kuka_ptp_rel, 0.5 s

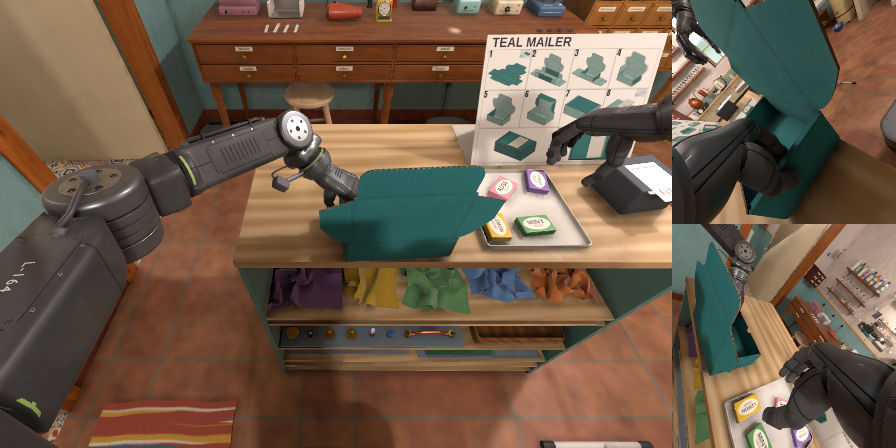R joints 125 82 -116 106 106 -57 -13, 497 -353 1066, 6 4 -100, 82 56 7, 42, tips 13 12 105, 17 67 105, 3 66 105, -11 67 102, -23 68 92. L joints 78 14 -90 57 122 -65 -74, 561 -19 885, -2 -7 -100, 25 97 -7, 12, tips 14 -24 105, 16 -50 107, 4 -48 104, -11 -44 102, -23 -45 92. Torso joints 709. Base. Head 0 50. Camera 131 -2 1375, 64 0 -77, 0 -100 0

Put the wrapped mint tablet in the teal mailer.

R: GRIP(42.5)
L: GRIP(41.6)
L: SET_thumb({thumb_x -1.0, thumb_y 8.7, thumb_z 1.4})
L: SET_index({index_x 1.0, index_y -12.5, index_z -1.1})
L: SET_middle({middle_x 0.0, middle_y -15.3, middle_z 0.9})
L: SET_ring({ring_x 0.0, ring_y -19.5, ring_z 0.2})
L: SET_little({little_x -0.2, little_y -20.2, little_z 0.2})
